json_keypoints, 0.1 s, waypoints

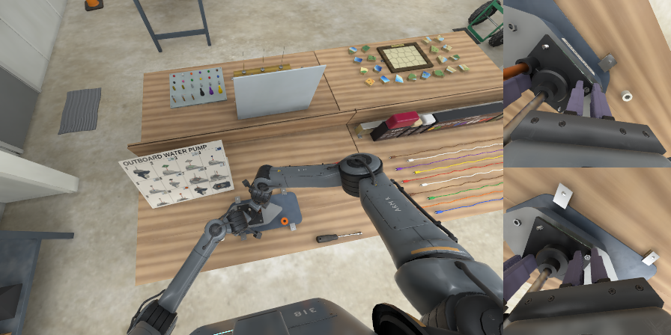R 359 -71 81, -3 4 -100, 67 -74 -5, 17. L 284 23 80, 3 -3 -100, -60 80 -4, 17. Base. Head -12 69. Camera 215 -11 966, 36 -7 -93, -20 -98 0
{"right": {"points": [362.7, -75.8, 200.6, 346.3, -57.2, 81.7, 371.3, -84.8, 79.8]}, "left": {"points": [280.2, 27.2, 199.5, 272.4, 37.9, 78.8, 294.9, 8.2, 80.5]}, "base": [0.0, 0.0, 0.000], "head": [-0.202, 1.200]}

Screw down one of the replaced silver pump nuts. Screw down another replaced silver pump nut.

{"right": {"points": [363.0, -76.9, 200.3, 348.5, -63.2, 81.1, 369.5, -80.5, 79.7]}, "left": {"points": [280.4, 26.4, 200.0, 274.6, 31.3, 79.5, 294.0, 12.1, 80.9]}, "base": [-0.1, 0.2, 0.000], "head": [-0.192, 1.200]}
